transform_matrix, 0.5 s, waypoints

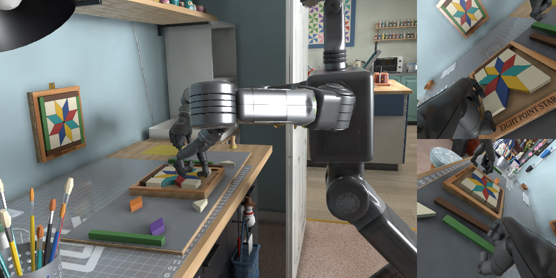R 561 -173 931, 0 -7 -100, 13 99 -7, 20, tips 17 22 107, 17 71 108, 6 43 74, -10 40 66, -21 39 60. L 428 139 930, 0 0 -100, -100 -1 0, 18, tips 17 -25 105, 17 -71 106, 6 -43 71, -10 -41 63, -21 -39 57. Base. Camera 56 1191 1302, 28 -93 -22, -96 -28 -4
right matrix: -0.992 0.127 0.000 0.561 0.126 0.990 -0.068 -0.173 -0.009 -0.068 -0.998 0.931; gripper: 0.020; thumb: 0.017 0.022 0.107; index: 0.017 0.071 0.108; middle: 0.006 0.043 0.074; ring: -0.010 0.040 0.066; little: -0.021 0.039 0.060
left matrix: 0.007 -1.000 0.002 0.428 -1.000 -0.007 0.002 0.139 -0.002 -0.002 -1.000 0.930; gripper: 0.018; thumb: 0.017 -0.025 0.105; index: 0.017 -0.071 0.106; middle: 0.006 -0.043 0.071; ring: -0.010 -0.041 0.063; little: -0.021 -0.039 0.057
base: 0.000 0.000 0.000

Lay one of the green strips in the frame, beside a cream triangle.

right matrix: -0.992 0.128 0.002 0.533 0.128 0.992 -0.013 -0.156 -0.003 -0.012 -1.000 0.931; gripper: 0.014; thumb: 0.018 0.027 0.107; index: 0.018 0.067 0.108
left matrix: -0.001 -1.000 0.000 0.381 -1.000 0.001 0.001 0.241 -0.001 0.000 -1.000 0.927; gripper: 0.024; thumb: 0.016 -0.020 0.106; index: 0.017 -0.074 0.108; middle: 0.006 -0.043 0.074; ring: -0.010 -0.040 0.066; little: -0.021 -0.039 0.059
